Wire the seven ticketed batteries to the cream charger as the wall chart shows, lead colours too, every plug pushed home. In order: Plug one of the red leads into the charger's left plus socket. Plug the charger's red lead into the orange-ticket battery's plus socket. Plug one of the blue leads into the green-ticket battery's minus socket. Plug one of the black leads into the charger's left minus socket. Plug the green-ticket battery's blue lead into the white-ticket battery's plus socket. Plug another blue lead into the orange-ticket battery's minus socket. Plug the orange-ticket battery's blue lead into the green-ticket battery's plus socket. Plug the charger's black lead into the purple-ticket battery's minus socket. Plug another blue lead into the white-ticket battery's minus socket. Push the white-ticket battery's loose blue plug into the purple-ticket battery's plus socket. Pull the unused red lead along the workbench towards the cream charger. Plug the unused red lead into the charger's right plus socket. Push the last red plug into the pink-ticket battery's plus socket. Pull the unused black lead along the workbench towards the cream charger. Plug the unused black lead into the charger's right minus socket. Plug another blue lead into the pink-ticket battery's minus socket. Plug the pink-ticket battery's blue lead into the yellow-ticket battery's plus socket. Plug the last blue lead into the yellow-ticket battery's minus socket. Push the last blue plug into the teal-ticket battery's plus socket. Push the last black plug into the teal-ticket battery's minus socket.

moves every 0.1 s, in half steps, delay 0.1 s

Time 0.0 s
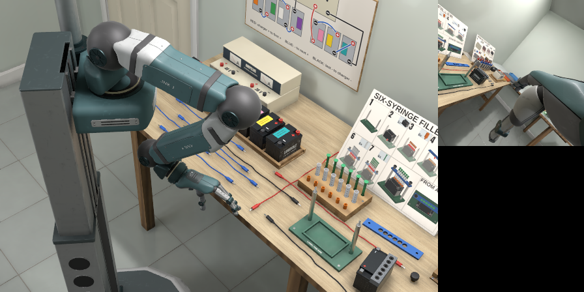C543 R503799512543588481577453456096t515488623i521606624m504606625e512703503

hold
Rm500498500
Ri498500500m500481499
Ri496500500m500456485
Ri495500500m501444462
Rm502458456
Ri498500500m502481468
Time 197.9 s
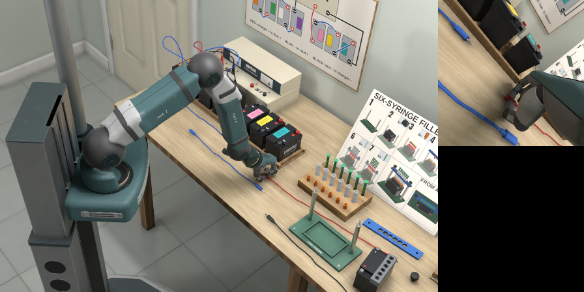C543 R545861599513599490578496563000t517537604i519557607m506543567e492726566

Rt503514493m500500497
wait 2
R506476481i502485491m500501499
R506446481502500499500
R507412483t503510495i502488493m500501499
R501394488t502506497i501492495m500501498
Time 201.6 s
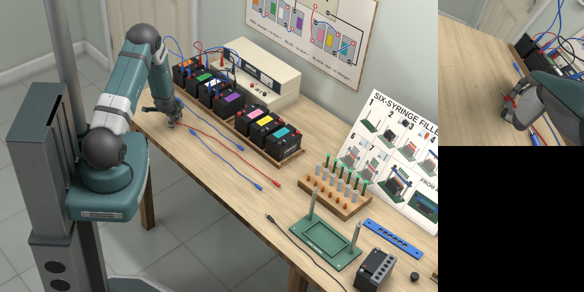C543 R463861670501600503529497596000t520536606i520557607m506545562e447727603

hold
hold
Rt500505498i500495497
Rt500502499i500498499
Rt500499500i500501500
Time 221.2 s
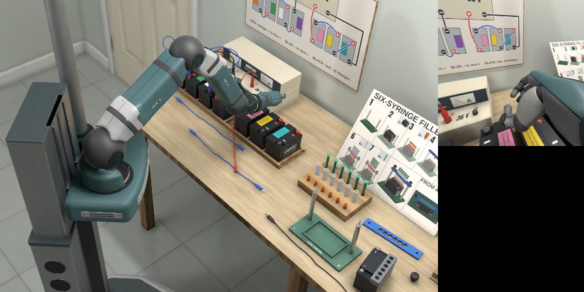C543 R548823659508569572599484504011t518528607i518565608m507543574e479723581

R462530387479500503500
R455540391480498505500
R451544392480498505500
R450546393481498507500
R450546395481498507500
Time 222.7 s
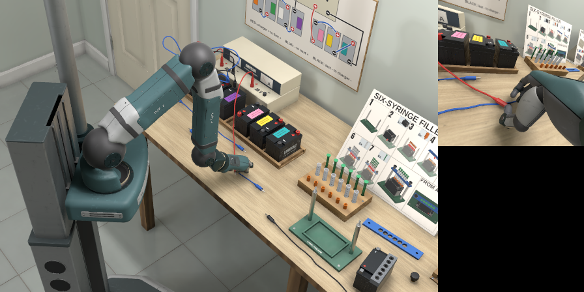C543 R519855603500591542600497507011t518528607i518565608m507543574e487721570

hold
hold
R507502483
R508502480
R508502480
R507502483500498500500
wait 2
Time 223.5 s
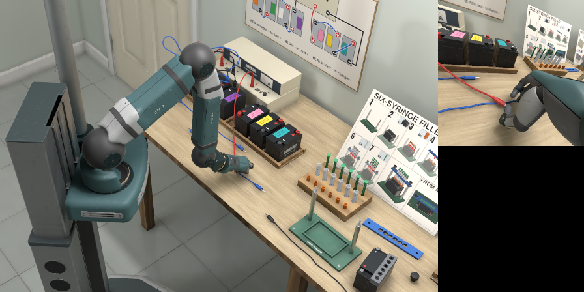C543 R519855602500591542600497507011t518528607i518565608m507543574e487721570

Rt500501499i500499499
Rt500503499i500496499m500500499
Rt500501500i500499500m499500500
Rt500502499i500498499m500500499
Rt500499500i500499500m500500501
Rt500502499i500497499m500501500
Rt500504499i500496499m500500497
Rt500500501i500500501m500500501
R507504492t500500501i500501501
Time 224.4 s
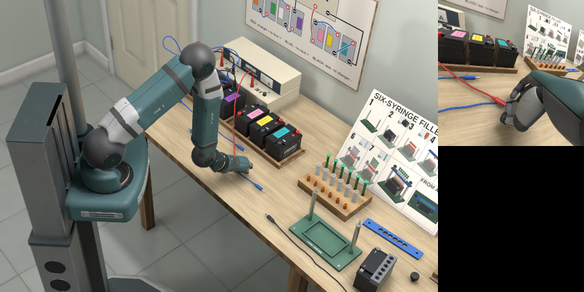C543 R519855602500591542600497508006t518531605i518561607m506544573e487721570

R506510508500494500500m500500502
R506518517498490501500
R508526512
R506524499t500505500i500495500
R506514490502498499500
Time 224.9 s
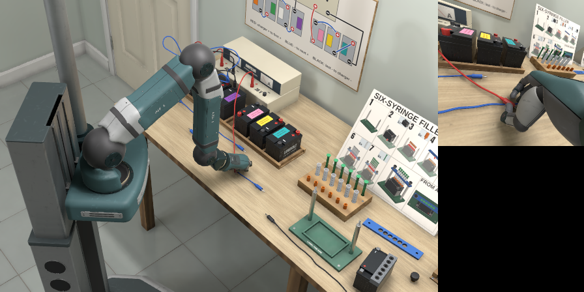C543 R519859607498591541599497512006t518532606i518562608m506543574e487725573

Ri500495500
Rt500498500i500499500
Rt500500499i500498498m500500499
Rt501503498i501496497m500500497
Rt501505497i501495497
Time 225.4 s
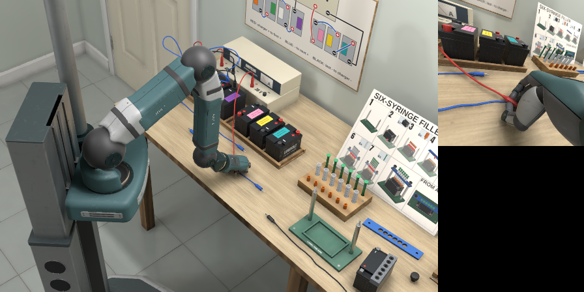C543 R519860608498591541599496512003t517533606i518558608m506543574e487727574

Rm500500497
Rt501505498i501495498m500500497
Rm500500497
Rm500500497
Rm500500497
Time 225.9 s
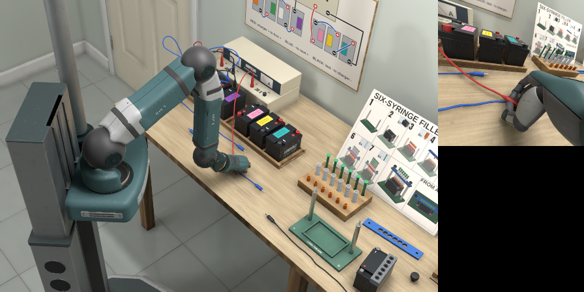C543 R519860608498591541599496512001t518535606i519557607m507543568e487727574

R508500485496496500500
R509502487487486500500m500500497
R507502488476474496500
R507502488469462491500
R509502487462452487500t500505498m500501498
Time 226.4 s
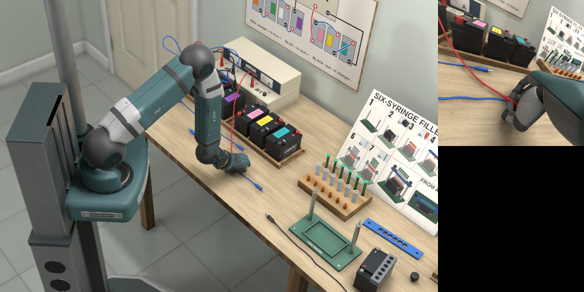C543 R519861608496596528596496527000t518535606i519557607m507543564e487725574

R507502488458444483500
R508502489459436476500
R506504490459430467500
R505504488463428460500
R505504487467432456500
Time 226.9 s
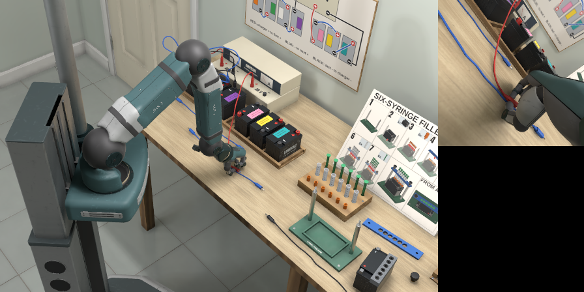C543 R520861607516598491564496577001t518535605i519557607m507544563e484722575

R505504487472440452500
R505506487478448451500
R505506487483458453500
R505506487489468456500
R505506487494476461500
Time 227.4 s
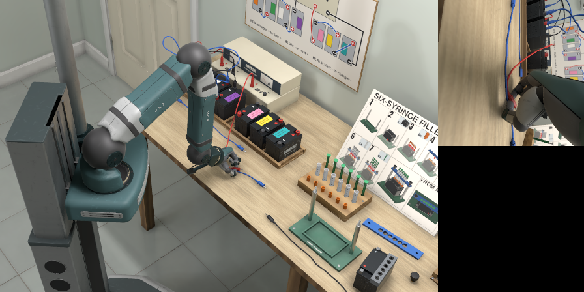C543 R521860607563577490519498598000t518536605i519557607m507544563e484728579

R506506486496482469500
R506506486497488477500
hold
R507506488501498497500
hold
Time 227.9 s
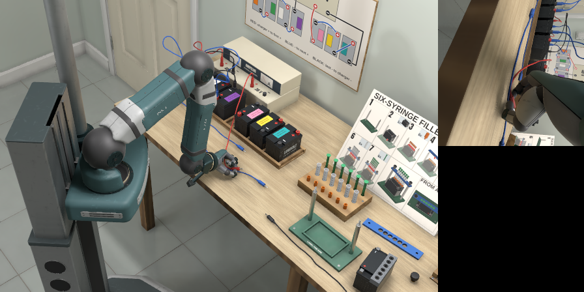C543 R521859607578562496507498600000t518536605i519558608m507544563e486736582

hold
hold
hold
hold
hold
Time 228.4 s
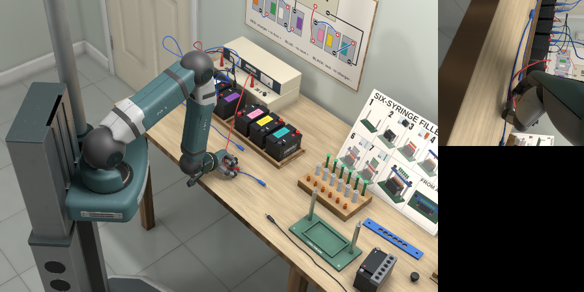C543 R521859607579562496506498600000t518536605i519558608m507544563e486736582

hold
hold
hold
hold
hold
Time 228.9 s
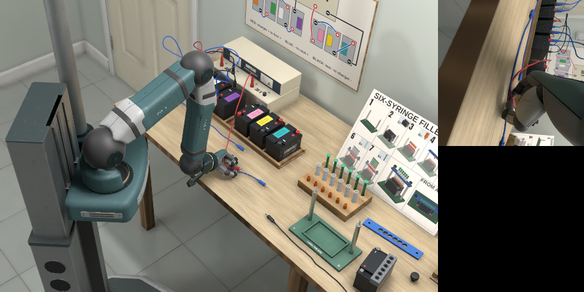C543 R521859607579562496506498600000t518536605i519558608m507544563e486736582

R509502487t501509496i502490495m500500501
R509480487t501514493i503485491
R509454487t502516492i504483490
R507444488m500501500
R507450488i503484490
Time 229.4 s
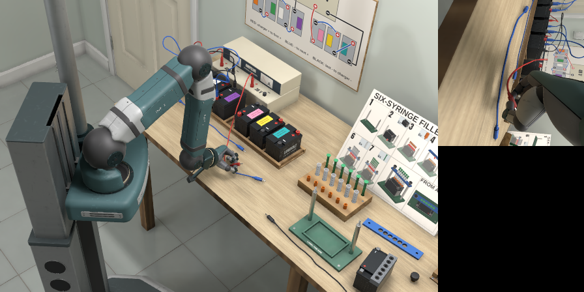C543 R521853607579562496507498600000t518537605i519557607m507544564e484730581

R507472488
R509492487m500500499
hold
hold
hold
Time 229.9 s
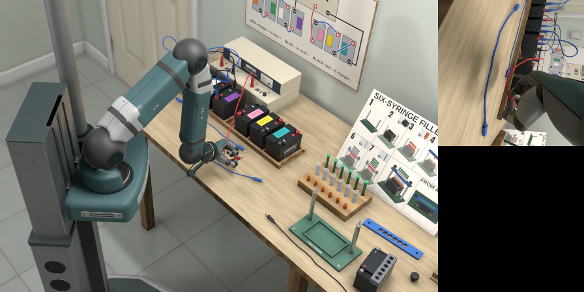C543 R521847607578562496507498600000t518537605i520557608m507545563e482723578

hold
R508502489
hold
hold
hold
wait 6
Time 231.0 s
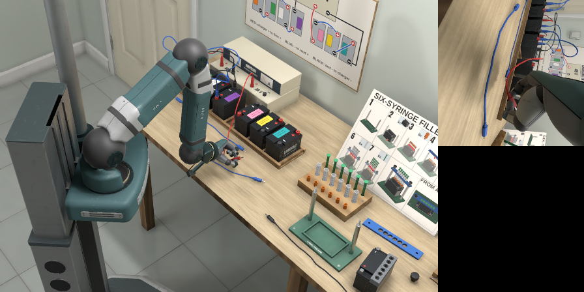C543 R521847607578562496507498600000t517537605i520557608m507545563e482724579

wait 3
R507498488501500502500
R508480489507504505500
R510458488517510512500
R512446492532520520500
R513444500543528528500
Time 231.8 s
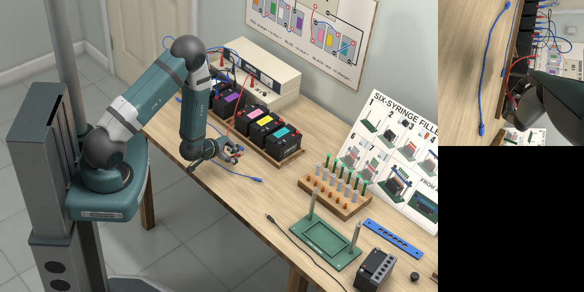C543 R521843608575566496511493599000t517537605i520557608m507545563e480719576

R519446511549528532500
R521446521552528532500
R523448529554528532500
R524450531554526532500
R525452532553524534500
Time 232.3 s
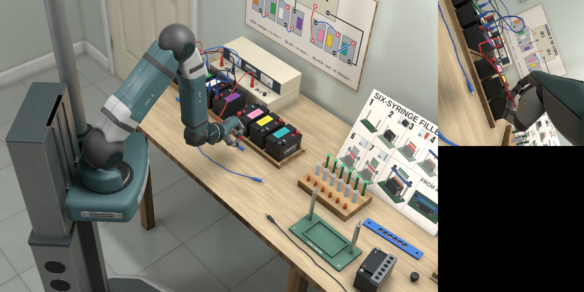C543 R523828615554583513544459580000t517537605i520557608m507545563e473707570

R524454535553524534500
R524456535555522535500
R522458536555522535500
R519462535553520536500
R518466536553518536500
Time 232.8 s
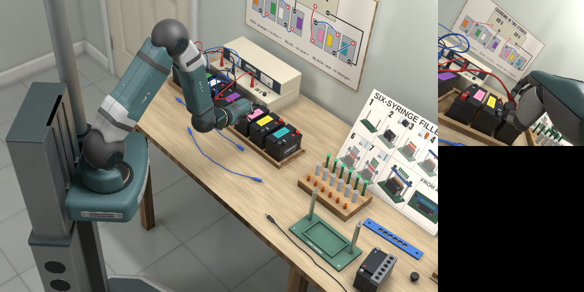C543 R527815630531583546575449542000t517537605i520556608m507545563e469703569

R512472539554516538500
R509480540554514538500
R501490542555512540500
R491504545553510541500
R484528548552506541500
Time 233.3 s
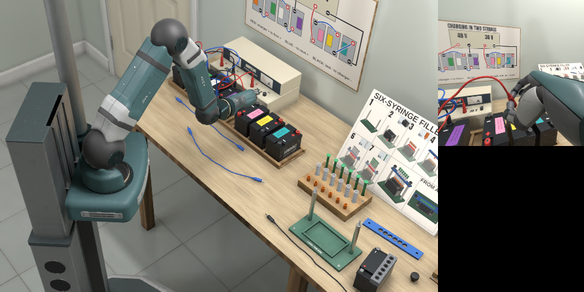C543 R526808645514559580595469506000t517537605i520556608m507545563e469706573

R480552550548504539500t504515492
R493568535533502526500
R504574518515500513500
R512566505
R513552498
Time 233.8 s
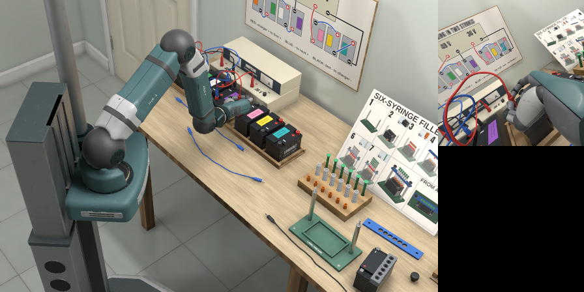C543 R521821659504531595600498497000t518537605i520556608m507545563e473723586

R511528495
hold
hold
hold
R506502490
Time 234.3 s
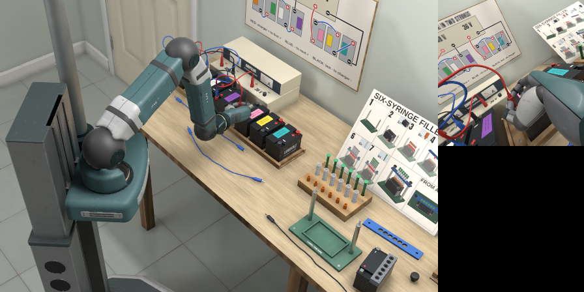C543 R522827660504531595600498497000t518537605i520556608m507545563e476729589

hold
R506504490494498501500
R507510492480496501500
R507512492479496502500
R506508490489498501500
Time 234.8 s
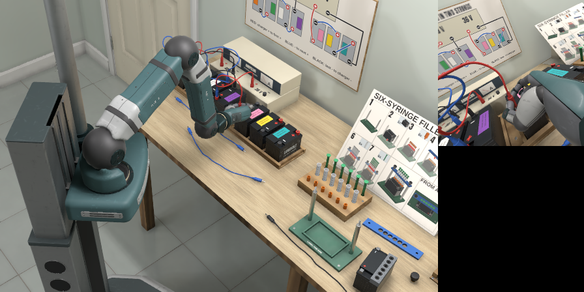C543 R522829660502540592600498499000t518537605i520556608m507545563e475728588

R508506489
R508508489
R507508492
R507508492
R506508490
